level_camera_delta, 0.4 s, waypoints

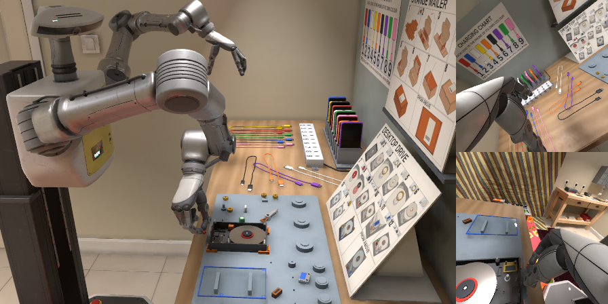R -83 611 955, 29 95 -13, -56 6 -83, 0, tips 18 41 123, 19 59 124, 7 48 73, -11 44 65. L -18 326 1559, 0 100 0, -100 0 9, 104, tips 9 10 133, 25 -112 135, 6 -113 135, -11 -113 131. Base. Camera 662, -1 38 92, 100 2 0

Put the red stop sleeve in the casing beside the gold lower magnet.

R510490485522517523500t500505498i501495498m500500499r500500500 L500500501500500500500 B500500500
